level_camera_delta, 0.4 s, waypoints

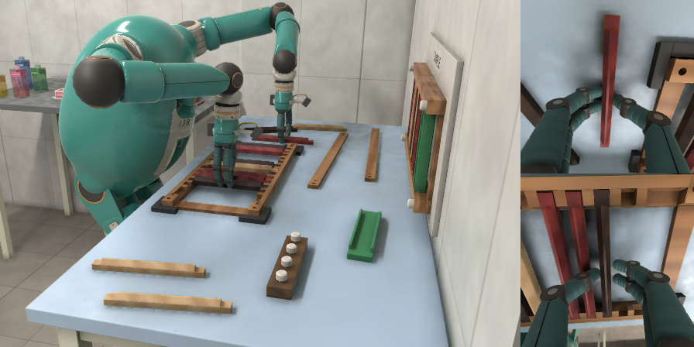R -74 425 1092, -1 100 -4, -21 -4 -98, 17, tips 0 -18 145, 12 16 147, -12 15 147. L 75 442 1497, 0 100 0, -23 0 -97, 11, tips 0 15 145, 12 -14 146, -12 -14 146. Base. Camera 458, 0 35 94, 100 -1 0

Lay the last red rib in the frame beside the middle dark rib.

R496473488500500500501t500501501i500500500m500502500 L496469492500500500489t500491497i500507498m500507498 B500500500
